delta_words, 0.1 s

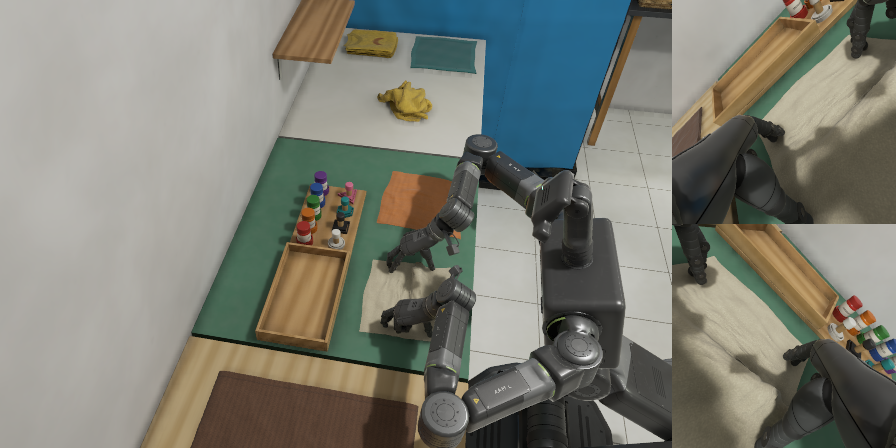R 205 1310 1126, 0 100 0, -100 0 1, 96, tips 15 -12 123, 24 106 124, 6 106 125, -10 41 66, -21 39 60. L 177 1309 918, 0 100 0, 94 0 -34, 96, tips 15 12 123, 23 -106 124, 6 -106 126, -10 -40 66, -22 -39 59. Base. Camera 1327, -1 71 71, 100 1 0

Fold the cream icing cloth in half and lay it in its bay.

R left 1 down 2t500500500i500501500m500500500r500500499l500500500 L down 2t500501500i500500500m500500500r500500500l500500500 B500500500
